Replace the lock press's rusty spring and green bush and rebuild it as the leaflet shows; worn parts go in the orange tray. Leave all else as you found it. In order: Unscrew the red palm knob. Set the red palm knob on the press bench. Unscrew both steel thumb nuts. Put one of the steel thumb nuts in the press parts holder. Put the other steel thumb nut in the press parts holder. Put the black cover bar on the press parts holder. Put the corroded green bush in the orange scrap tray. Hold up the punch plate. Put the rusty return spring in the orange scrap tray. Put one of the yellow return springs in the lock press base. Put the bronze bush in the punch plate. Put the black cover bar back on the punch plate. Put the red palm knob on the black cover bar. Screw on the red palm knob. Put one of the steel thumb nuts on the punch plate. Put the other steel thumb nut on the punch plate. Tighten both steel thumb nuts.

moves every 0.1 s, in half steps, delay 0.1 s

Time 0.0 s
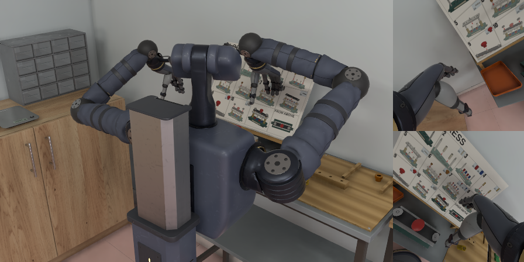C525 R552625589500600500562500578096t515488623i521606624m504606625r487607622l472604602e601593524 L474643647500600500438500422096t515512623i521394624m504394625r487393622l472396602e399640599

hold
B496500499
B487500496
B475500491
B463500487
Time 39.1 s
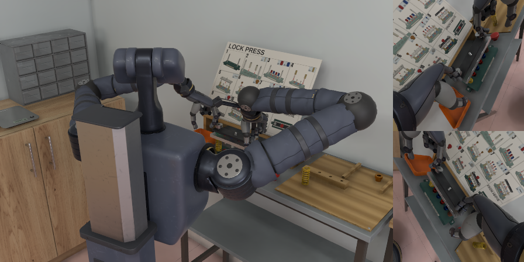C525 R542657567500600501528499596044t515514624i524579625m506569623r490540566l478539559e595600489 L505658606500600501403501477045t515486624i523430624m505422625r490460566l478461559e403626608

R542502507m500509502 L528504461m502495501e533490505
R527502528i499502500m501509502e498498507 L540506488i500497500m502493501e539490505
R504502536 L536504515
R487500533 L521502529m501495500
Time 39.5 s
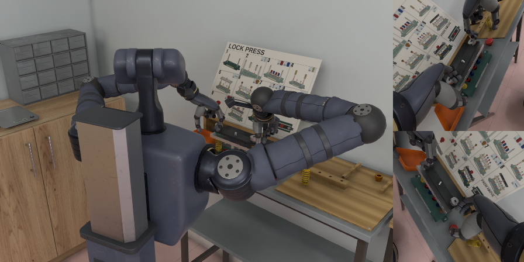C525 R550658568500600500528500596047t515515624i523577625m506577625r490540566l478539559e598604484 L510658598500600500403500477049t515486624i523422625m506423625r490460566l478461559e408624609

R470498527i501504501 L505500538
R461500522i502503501 L496500545
R451500516 L487500548
R450500506i503495500 L479500542m498505500
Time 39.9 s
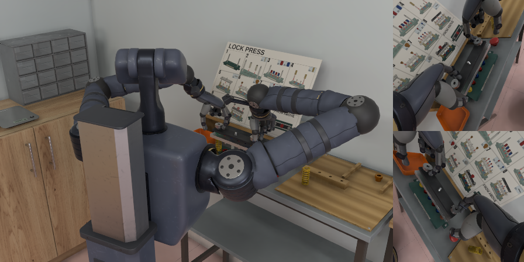C525 R547658574500600500529500596052t515515624i522585626m506579625r490540566l478539559e595600491 L513658605500600500402500478053t515486624i524421625m509414625r490460566l478461559e411625610

R457498494i502495499 L473498531m498504500
R470500484i500498500m502491499 L471498517i498509500m499503500
R488500472m500489499 L474498495i498511500
R504498463i499500500m499489498 L477498478i499511500
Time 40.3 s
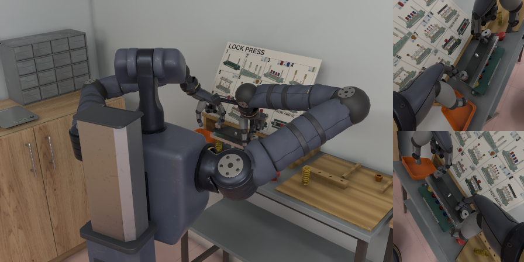C525 R539658574500600500528500596053t515514624i525579625m507585626r490540566l478539559e593598497 L509658612500600500403500477054t515486624i524414625m506420625r490460566l478461559e407626609

R520498463e513506459 L481498464i500510499
R534500465e518512449 L490498453
R548502472m498502501e521524444 L505500444i502500500
R552502485m499503501e519528451 L515502446i501496501
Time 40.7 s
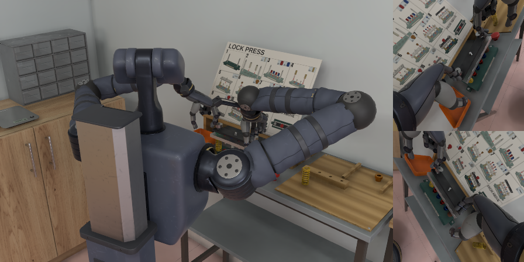C525 R541657567500600501528499596047t515514624i524579625m507574624r490540566l478539559e595599489 L504658606501600500403501477048t515486624i522426625m505421625r490460566l478461559e403626608

R540502507m500504501e510516478 L529506463i501495501
R525502528m500504501 L538506493m502493502
R504500536 L532504516
R487500533 L521502529m500495501
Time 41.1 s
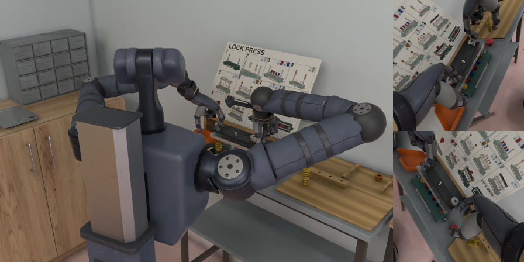C525 R550658568500600500528500596048t515515624i523578625m506578625r490540566l478539559e598603484 L510657599500600500403500477049t515486624i524422626m507423625r490460566l478461559e408625609

R472500527 L507500538
R460500520i502501500 L496500545m499497500
R450500514 L484500544m498503500e487498498
R453498503i502492500 L480498537m499504499
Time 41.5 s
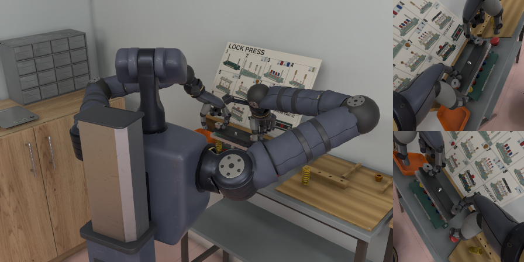C525 R547658574500600500529500596053t515515624i523586625m506579626r490540566l478539559e595600492 L513658605500600500402500478053t515486624i524421626m507415626r490460566l478461559e411625610

R462498490i501494500 L476498526m499504499
R474500483i500498500m501491498 L474500512i499509499
R488500472i499500500m500489498 L476498495i500510499m500502500
R505500465i499501500m499489498 L477498478i500507499
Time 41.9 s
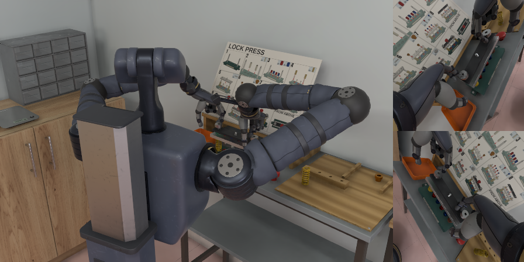C525 R539658574500600500528500596052t515514624i525578625m507586626r490540566l478539559e593598497 L509658612500600500403500477052t515486624i523418626m506420625r490460566l478461559e407626609

R521498465e513506459 L483498463i501504500
R536500467e517512449 L491498455
R549502473m498501501e521524444 L504498449i502498501
R550502486m499503501e519528451 L515502446i501497500
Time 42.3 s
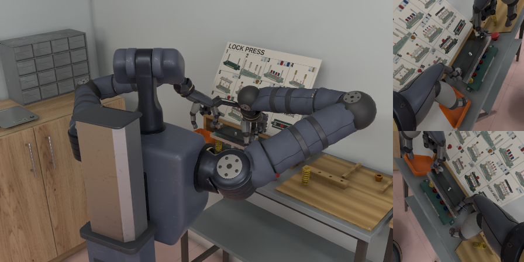C525 R542657567500600501528499596047t515514624i524579625m507574624r490540566l478539559e595599489 L504658606500600500403500477047t515486624i523425625m505422625r490460566l478461559e402626608

R540502507m500504501e508516479 L529506463i500496500m502495501
R525500528m501504501 L538506493m501494501
R504500536 L532504518m501495501
R487500533 L519500528
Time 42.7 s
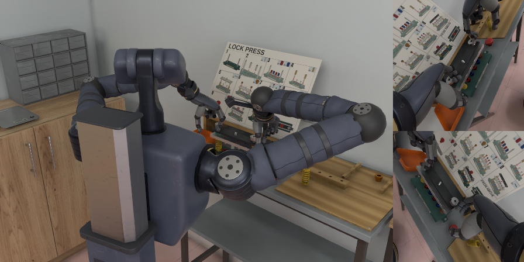C525 R550657568500600500528500596048t515515624i523578625m506578625r490540566l478539559e597603484 L510658599500600500403500477050t515486624i524422625m507421625r490460566l478461559e408624609

R472500525 L506500536
R460500520i502501500 L495500541m498503500
R453500511i502495500 L486500537
R464498504i501491500 L486498529m498506499
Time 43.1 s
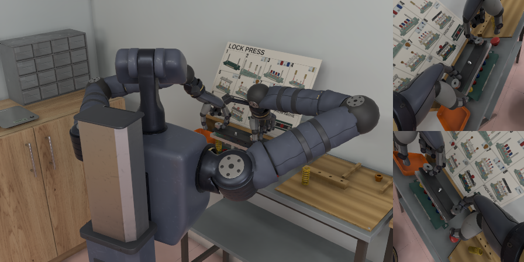C525 R547658574500600500529500596053t515515624i523587625m507579626r490540566l478539559e595600491 L513658605500600500402500478053t515486624i524420625m508415626r490460566l478461559e411625610

R489500512i500493500 L508498512i499506500m499505499
R513500523i500498500m500491498 L530500497i499509500m500502499e528488502
R523500522i500501500m499493498 L533500491i499507500e528490502
R520502513m500499500 L521500492i500502500m500499500
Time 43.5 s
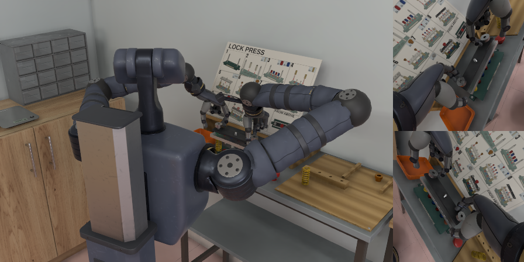C525 R544657578500600500528500596049t515514624i524577625m507580625r490540566l478539559e594599496 L515658609500600500403500478050t515486624i524420625m506421625r490460566l478461559e413625610

L508502493i500499500
Rm500502501
hold
hold
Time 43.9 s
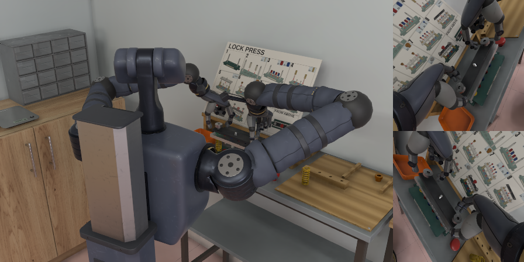C525 R546658579500600500528500596049t515515624i524579625m507579625r490540566l478539559e594600496 L518658608500600500403500477050t515486624i524422625m506421625r490460566l478461559e415625610

R502500499t500504500i499496500m500495500
Rt500512500i499488500m500488500
Rt500512500i500488500m500488500
Rt500511500i500488500m500487500
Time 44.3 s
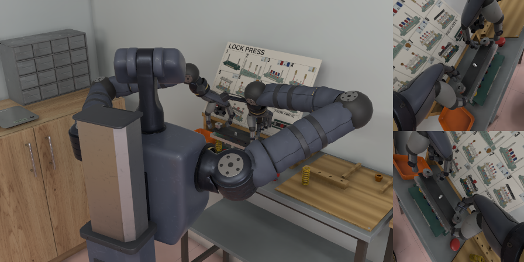C525 R546658579500600500528500596041t515518624i524575625m506574626r490540566l478539559e594600496 L518658608500600500403500478050t515486624i524421625m506421625r490460566l478461559e415625610

Rt500509500i500495500m500494500
Rt500503500i500495500m500495500
Rt500504499i500497499m500497498
Rt501513496i499492498m500492497r500501498l501500498
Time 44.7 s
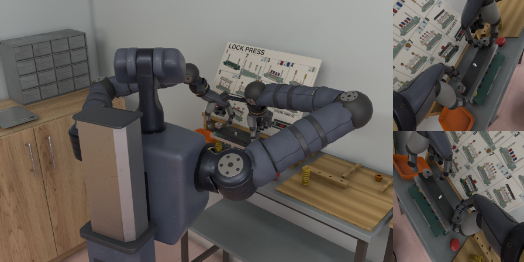C525 R546658579500600500528500596022t515528625i524565626m506565626r490540566l478539559e594600496 L518658608500600500403500478050t515486624i524421625m506421625r490460566l478461559e415625610

Rt502523492i498488496m499488494r500500497
Rt503524491i498488496m499488495l501500497
R500500500500494500500t502525491i498486495m499486494r500500497 L500498500
R500500500500466500500r500500497l501500498 L500488500
